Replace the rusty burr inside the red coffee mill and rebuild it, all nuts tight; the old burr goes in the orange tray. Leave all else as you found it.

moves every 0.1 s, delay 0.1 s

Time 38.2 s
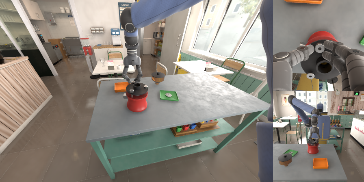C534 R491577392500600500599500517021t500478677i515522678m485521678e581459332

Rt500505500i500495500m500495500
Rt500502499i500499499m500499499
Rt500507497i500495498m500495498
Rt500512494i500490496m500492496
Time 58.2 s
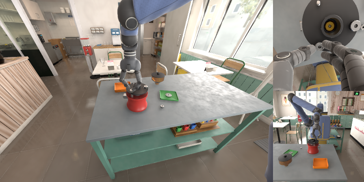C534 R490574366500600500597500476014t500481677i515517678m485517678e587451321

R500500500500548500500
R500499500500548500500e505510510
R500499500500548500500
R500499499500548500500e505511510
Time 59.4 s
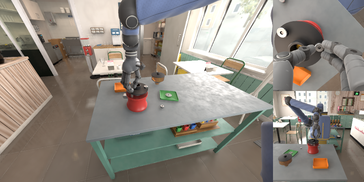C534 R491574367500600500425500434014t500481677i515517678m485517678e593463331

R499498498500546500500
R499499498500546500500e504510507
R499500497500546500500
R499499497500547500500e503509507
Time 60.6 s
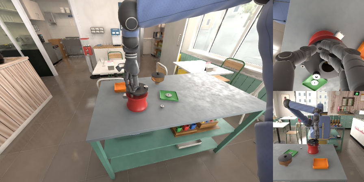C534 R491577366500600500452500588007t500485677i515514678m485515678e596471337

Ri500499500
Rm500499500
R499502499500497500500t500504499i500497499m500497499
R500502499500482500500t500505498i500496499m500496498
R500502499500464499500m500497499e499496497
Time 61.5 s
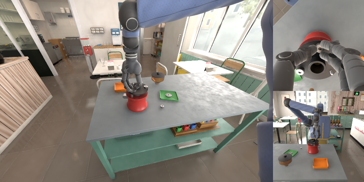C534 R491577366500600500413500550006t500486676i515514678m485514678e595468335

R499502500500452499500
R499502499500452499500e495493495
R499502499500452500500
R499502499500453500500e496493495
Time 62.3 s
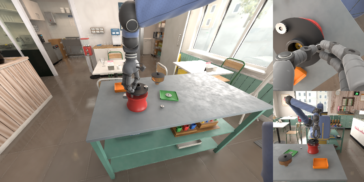C534 R491577367500600500446500416006t500485676i515513678m485513678e591460329

R498502498500451500500
R498502498500451500500e494491493
R499501498500450500500
R498502497501451500500
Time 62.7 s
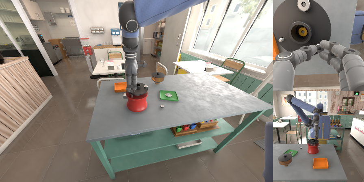C534 R490577367500600500517500402006t500485676i515513678m485513678e588455325

R498502497501450500500e493492492
R498501497500451500500
R499502497500450500500e493491492
R499502497500450500500
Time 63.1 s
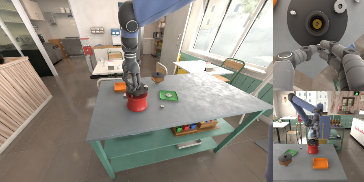C534 R490576367500600500579500439006t500485676i515513678m485513678e585451321

R499502497500451500500e493492492
R499502497500451500500
R499501496500450500500
R500502497500450500500e492492490
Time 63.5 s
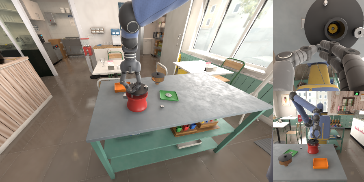C534 R490577367500600500600500500006t500485676i515513678m485513678e582446316

R500501497500454500500t500504499i500497499m500499500
R500496497500471500500t500501500i500499500m500499500e499497496
R500492498500493500500t500499500i500501500m500501500e509505505
R499493499500518500500t500496500i500502500m500503500e514513514
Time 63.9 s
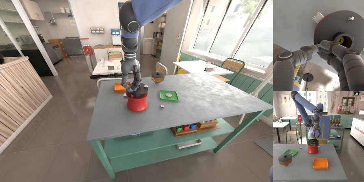C534 R490576366500600500576500565005t500486676i515514678m485513678e579443312

R499496500500537500500i500503500m500504500e512514517
R498498500500545500500t500496500i500503500e508512515
R498499500500547500500m500502500
R498500500500548500500e506512512
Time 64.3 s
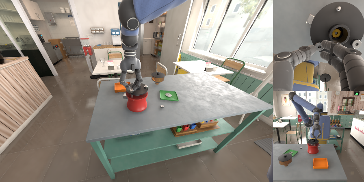C534 R490574366500600500597500524011t500483676i515516678m485516678e584448317

R499499500500549500500
R500499499499548500500
R500499500499548500500e506511511
R500499500500548499500
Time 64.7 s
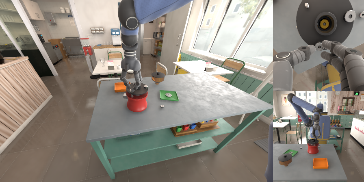C534 R490574367499600500587500451013t500481676i515517678m485517678e588453322

R500499499500549499500
R499499499500548500500e506511510
R500499500500548500500
R501499499500548500500e505510509
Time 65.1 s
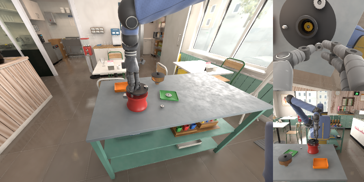C534 R490574367500600500531500405013t500481676i515517678m485517678e590457326

R501500498500548500500
R500499498500546500500
R500499499500545499500e503509508
R500499499500543499500e500501501
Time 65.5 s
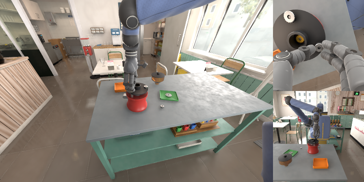C534 R491574367499600500459500409013t500481676i515517678m485517678e593462330

R499499497500544500500e501501501
R499498497500546500500
R500499498500546500500e505510508
R500500499500546500500
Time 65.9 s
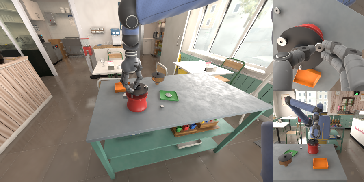C534 R491574366500600500411500455013t500481676i515517678m485517678e594463331

R499499498500547500500e505510507
R499499497500546500500
R499499497500546500500e504509507
R499499498500547500500
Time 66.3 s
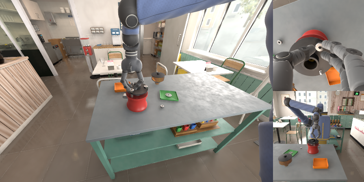C534 R491574366500600500403500524013t500481676i515517678m485517678e595467334

R498499498500546500500e503509507
R498500498500546500500t500502501i500497500m500498501
R498503498500530500500t500504501i500496500m500496501e501505504
R499508498500511500500t500502500i500499500m500499500e500500500
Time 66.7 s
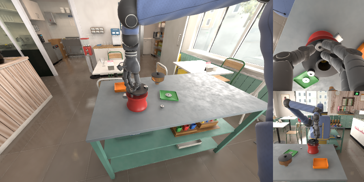C534 R491574366500600500443500582013t500481676i515517678m485517678e596470337

R499506498t500504499i500496499m500497499e500499500
R499502498t500502500i500499500e501501501
Rt500503499e502503501
Rt500505498i500497499m500496499
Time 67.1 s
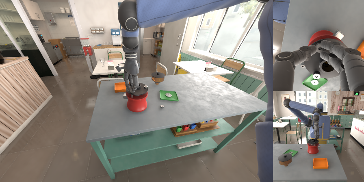C534 R491577366500600500452500588008t500484677i515514678m485515678e595470337

R499502499499498500500
R500502499499483500500i500496499
R500502499500465500500m500496499e500496497
R500502499500455500500
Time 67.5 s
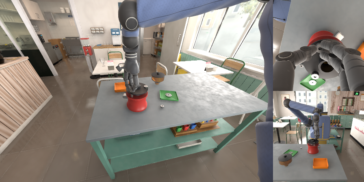C534 R491576366500600500448500585006t500485676i515514678m485514678e595469336

R500501499500452500500e498494495
R500502500500452500500
R499502499500452499500e497493495
R499502499500452499500
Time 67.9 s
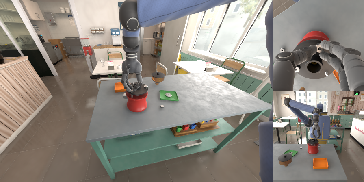C534 R491576366499600500407499535006t500485676i515514678m485514678e595466333

R499502499500452500500e496493495
R499501499500453500500
R499501499500453500500e496493495
R499502499500452500500
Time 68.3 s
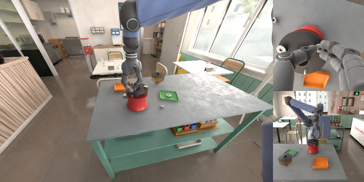C534 R491576367500600500410500457006t500485676i515513678m485513678e593462330

R499502499501452500500e495493494
R498502498501452500500
R498502498500451499500e493492494
R498502499500451499500
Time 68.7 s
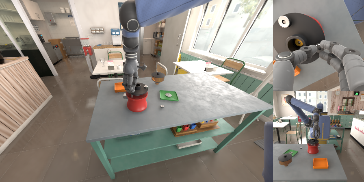C534 R491576367499600500453500412006t500485676i515513678m485513677e591458327

R498502498500450500500e494492493
R498502498500450500500
R499502498500451500500e493492493
R498501497500451500500
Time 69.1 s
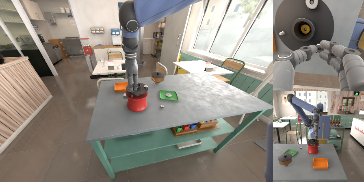C534 R490576367500600500524500403006t500485676i515513678m485513677e587453323

R498502497500451500500e493492492
R499502497500450500500
R499501497501450500500
R499502497501450500500e493491491
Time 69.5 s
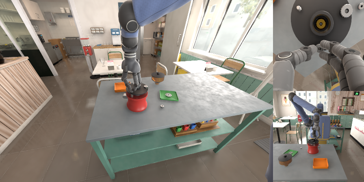C534 R490576367500600500584500445006t500485676i515513678m485513677e584449319

R499502497500450500500
R499502497500451500500e492492491
R500502497500451500500
R500501497500452500500t500504499i500498499m500499500
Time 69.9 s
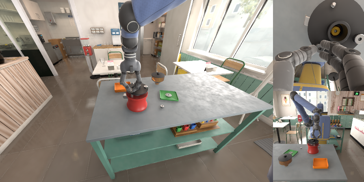C534 R490576366500600500597500526006t500485676i515513678m485513677e580444314

R500497498500468500500t500501500i500499500
R499492498500491500500t500499500i500501500m500501500e506502502
R499492499500516500500t500497500i500502500m500502500e520520523
R499496500500536500500t500496500i500503500m500503500e523527531
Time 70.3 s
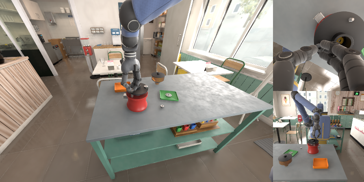C534 R490575366500600500576500565005t500486676i515513678m485513678e580442311

R500499501499544500500i500503500m500503500e514520522
R498499500500547500500t500498500m500503500
R497499499500549499500
R499499499500548500500i500501500e505511511
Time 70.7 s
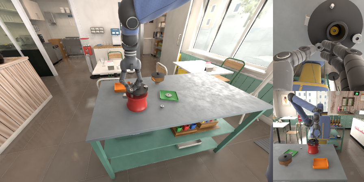C534 R490574366499600500600501508012t500482676i515516678m485516678e587451320

R500499500500548500500
R501499500500548500500
R500499500500548500500t500495500i500504500m500504500e505511510
R500500500500548500500
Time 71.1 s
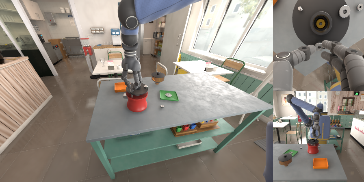C534 R490574367500600500578501438013t500482676i515517678m485517678e590456325

R499500499500540500500
R499505499500522500500e501507507
R499508498
R499507498
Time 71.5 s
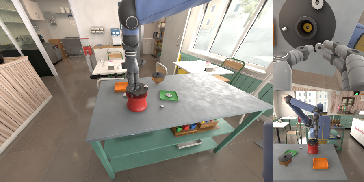C534 R490575367499600500534501406022t500477676i515521678m485521678e591460328

R499505499t500504500i500495500m500496500
R499502499t500507500
R499500499t500504500
Rt500498500i500499500m500501500
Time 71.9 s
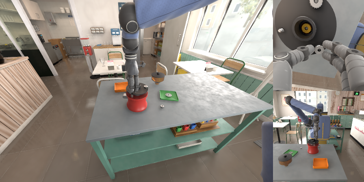C534 R490578367500600500533500406017t500479676i515518678m485519678e591461329

Rt500504499i500497499m500497499
Rt500510496i500493497m500493497
Rt500512496i500492497m500492497
Rt500509497m500493498
Rt500509497m500492498
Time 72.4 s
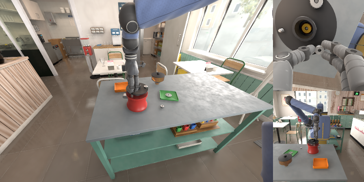C534 R490578367499600500534501406014t500481676i515516677m485518677e591461330

hold
Rt500510496
Rm500492497
Ri500494498
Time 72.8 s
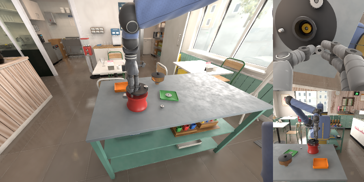C534 R490578367499600500534501406013t500481676i515515677m485518678e591461330

R499499498500493499500t500511496m500491497
R498499498500474499500i500493498
R498499498500459500500t500512495i500492497m500490496e496493494
R498498497500454500500t500513495
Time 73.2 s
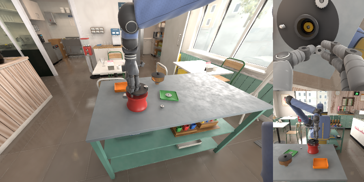C534 R490578367500600500550500413013t500481676i515515677m485517678e590460329

R499498497500453500500m500489496e496491492
R499499497500453500500
R499497497500460500500
R499494498500479500500
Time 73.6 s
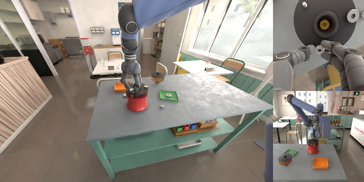C534 R490578367500600500595500467012t500481676i515515677m485517678e588455325

R499490498
R500486498e501495493
R499484497500503500500e500494492
R496483493500509500500
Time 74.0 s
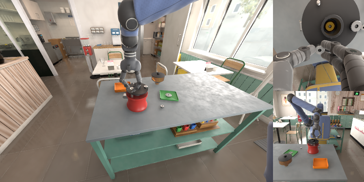C534 R490575366500600500599500485012t500482676i515515677m485517678e588453322

R492485486500518500500e504504504
R487491477500528500500e508520521
R484497472499535500500e504522523
R485504473499537500500
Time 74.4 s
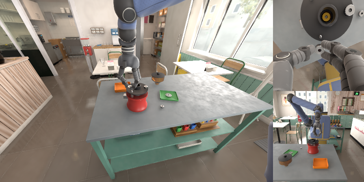C534 R488569362500600501594501465012t500482676i515515677m485517678e590455324

R486510473500538499500
R487517476500538500500
R489527481499539500500e494518521
R492534485499539500500e493520523
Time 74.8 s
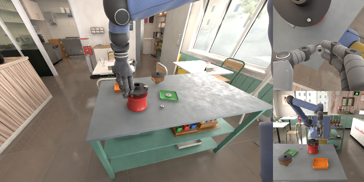C534 R481573349500600501554501416012t500482676i515515677m485517678e587461331

R493537487499540500500e493524525
R494539488500540500500e492526525
R495541491500541500500e492528525
R496543492500542501500e492531526
